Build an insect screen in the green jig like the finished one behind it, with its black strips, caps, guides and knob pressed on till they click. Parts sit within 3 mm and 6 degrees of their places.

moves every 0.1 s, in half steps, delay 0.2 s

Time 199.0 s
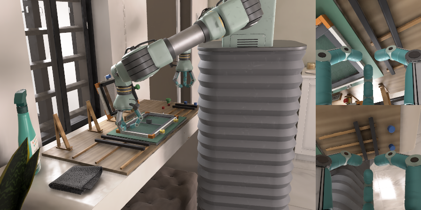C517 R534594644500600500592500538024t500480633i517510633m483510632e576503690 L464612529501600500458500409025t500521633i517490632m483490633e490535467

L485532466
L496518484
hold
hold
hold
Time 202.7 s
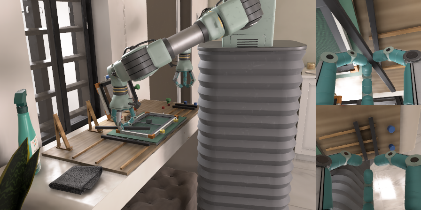C517 R534594644500600500592500538024t500480633i517510633m483510632e576503690 L462610540500600500500500400008t500517632i507493630m494493630e487534476

L518490606500412500500
L516494606500412500500
L518500604502412500500
L518506602502416500500t500489492i499510495m500509497
L518510598502420502500
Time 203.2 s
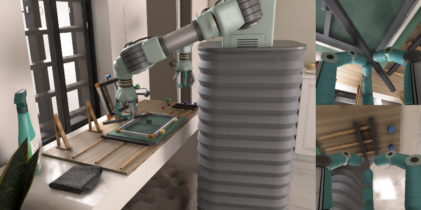C517 R534594644500600500592500538024t500480633i517510633m483510632e576503690 L465609562500600500559500419008t500517633i507493631m494493630e485533496

L518516590500430502500
L516524578500444500500i500510496m499509498
L511530554500464500500
L507530532
L504520512
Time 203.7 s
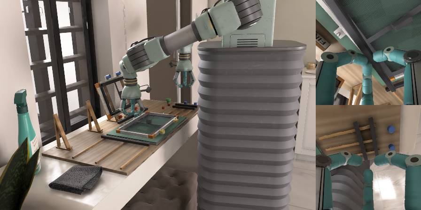C517 R534594644500600500592500538024t500480633i517510633m483510632e576503690 L468613581500600500589500454008t500517632i507494630m494494630e489535515

hold
hold
hold
L502498498
hold
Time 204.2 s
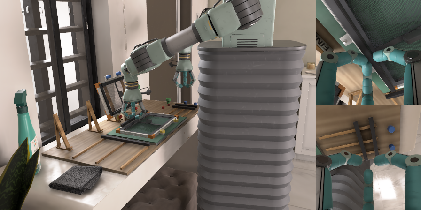C517 R534594644500600500592500538024t500480633i517510633m483510632e576503690 L469616582500600500590500456008t500517632i507494630m493494630e490537518

hold
L502500498500498500500
L500504496t500488491
L500508496
L502508496
L502504498500500502500
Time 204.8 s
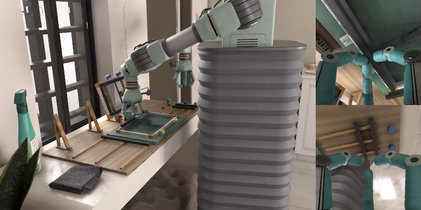C517 R534594644500600500592500538024t500480633i517510633m483510632e576503690 L468617582500600500590500457008t500518632i507494630m493494630e491537518

hold
hold
hold
Lt500493496i499504499m500503500
L502494498t500501500i499500500m501500500
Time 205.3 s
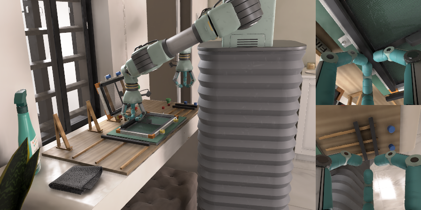C517 R534594644500600500592500538024t500480633i517510633m483510632e576503690 L468618582499600500590501457008t500518632i507494630m493494630e491538518

Lt500502500i501499500m499499500
Lt500503500i503499500m497499500
Lt500503500i504498500m496498500
Li503499500
Lt500500499i505498501m495498501
